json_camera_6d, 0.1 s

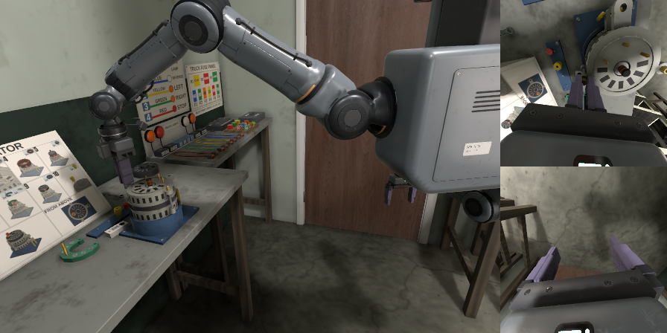R 657 150 1213, 7 92 38, -100 8 -3, 94. L -348 35 773, 7 92 38, 74 21 -63, 10. Base. Camera 1288, -7 -92 -38
{"right": {"position": [0.657, 0.150, 1.213], "rotation": [0.058, 0.377, -0.925, -0.996, 0.084, -0.029], "gripper": 0.094}, "left": {"position": [-0.348, 0.035, 0.773], "rotation": [0.664, -0.328, 0.672, 0.744, 0.209, -0.634], "gripper": 0.010}, "base": [0.000, 0.000, 0.000]}

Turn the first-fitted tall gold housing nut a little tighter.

{"right": {"position": [0.657, 0.150, 1.213], "rotation": [0.058, 0.377, -0.925, -0.996, 0.084, -0.029], "gripper": 0.094}, "left": {"position": [-0.348, 0.035, 0.773], "rotation": [0.664, -0.328, 0.672, 0.744, 0.208, -0.635], "gripper": 0.025}, "base": [0.000, 0.000, 0.000]}
